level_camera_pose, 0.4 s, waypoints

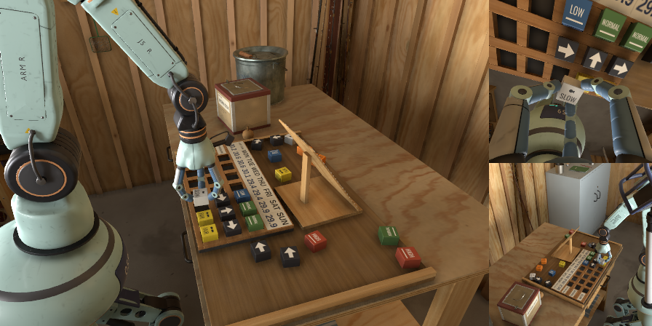R -126 488 652, 0 100 0, 6 0 -100, 38, tips 0 -25 146, 24 13 146, -25 14 146. Base. Camera 586, -2 53 85, 100 4 0
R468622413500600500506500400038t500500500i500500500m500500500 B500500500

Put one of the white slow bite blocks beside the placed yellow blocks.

R467626418500600501501501400023t500502500i495499499m506499498
